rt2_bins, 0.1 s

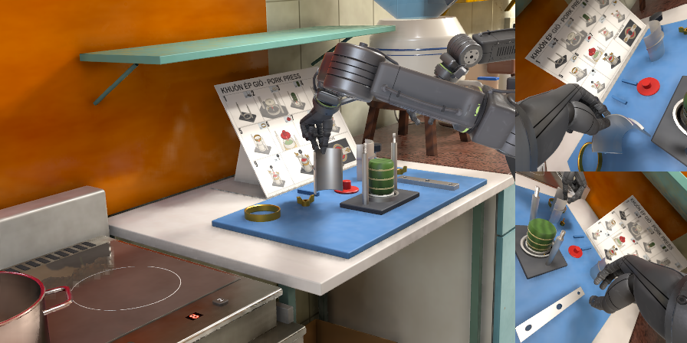R 476 -196 186, 0 0 -100, 91 41 0, 19, tips 13 23 104, 20 55 105, 5 55 105, -8 34 56, -18 33 50. L 588 103 157, -3 2 -100, -92 40 3, 0, tips 13 -34 104, 20 -45 106, 6 -45 105, -8 -33 49, -18 -33 45. Base. Camera -406 1464 533, 64 -73 -24, -76 -65 -5

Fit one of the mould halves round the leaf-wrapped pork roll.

0 128 128 128 128 128 128 194 128 128 128 128 128 128 128 128 128 128 128 128 128 128 128 128 114 129 128 129 142 255 128 128 128 128 128 128 128 128 128 128 128 128 128 128 128 128 128 128
